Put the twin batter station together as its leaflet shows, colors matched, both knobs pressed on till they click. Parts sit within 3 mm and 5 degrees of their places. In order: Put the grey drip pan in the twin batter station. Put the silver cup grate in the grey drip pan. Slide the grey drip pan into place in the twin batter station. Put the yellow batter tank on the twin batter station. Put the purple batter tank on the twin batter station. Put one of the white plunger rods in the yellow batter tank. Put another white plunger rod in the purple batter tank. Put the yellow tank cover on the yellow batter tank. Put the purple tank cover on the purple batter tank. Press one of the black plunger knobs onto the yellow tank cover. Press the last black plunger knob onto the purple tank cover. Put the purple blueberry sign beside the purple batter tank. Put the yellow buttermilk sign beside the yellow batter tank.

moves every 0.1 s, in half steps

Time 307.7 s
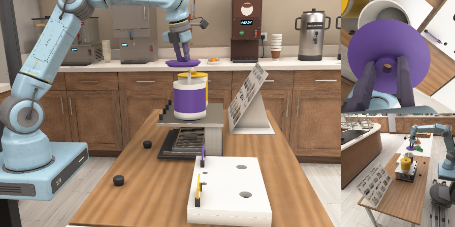C516 R514535529520597515563499423030e422486534

R538500546502496500500
R526500531
R512498518
R506498507
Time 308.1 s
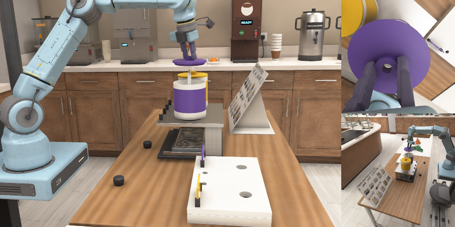C516 R519534535520597516564500424030e428490537

hold
hold
hold
R496516499
R494530501498500499500
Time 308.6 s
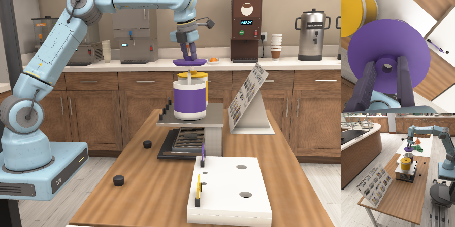C516 R519536535520597516564500424030e428490537

R496532501
R498528500
R500532498
R500538500
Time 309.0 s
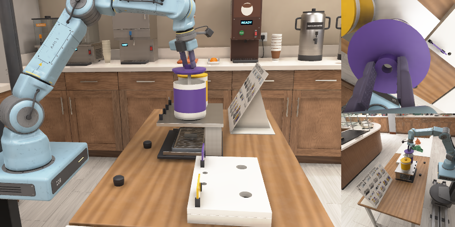C516 R518543535520597515564499424030e427491539

R500540500
R500538500
R498530500
R498522500
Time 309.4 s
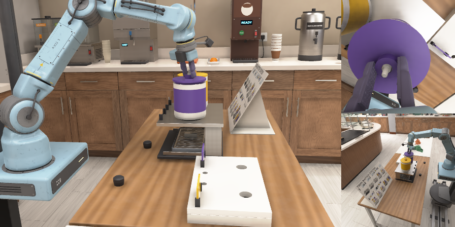C516 R518551535520597515564499424030e428492540

R500512500
R500504500
hold
hold
R500502500500500500516
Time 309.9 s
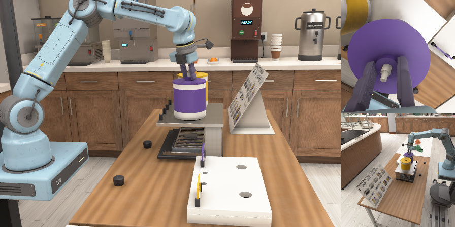C516 R518552535520597516565499424030e428492541

hold
hold
hold
hold
R501500498
